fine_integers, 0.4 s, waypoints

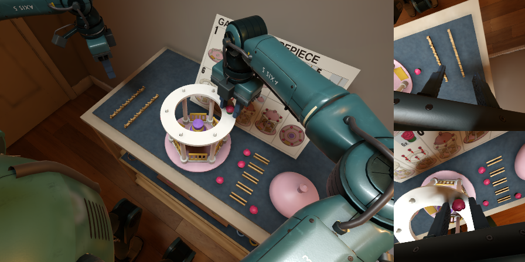R 506 -84 196, 0 0 -100, -18 -98 0, 34. L 436 305 180, 0 0 -100, 50 87 0, 51. Base. Camera 168 -213 647, 43 30 -85, 57 -82 0
50568,-8405,19596,31271,-2882,-13,3393,43638,30514,18015,-8064,-30336,12,5062,0,0,0

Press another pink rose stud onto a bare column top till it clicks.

47204,-11332,22465,30782,-6976,-648,3393,43620,30520,17999,-8064,-30336,14,5062,-4,2,0
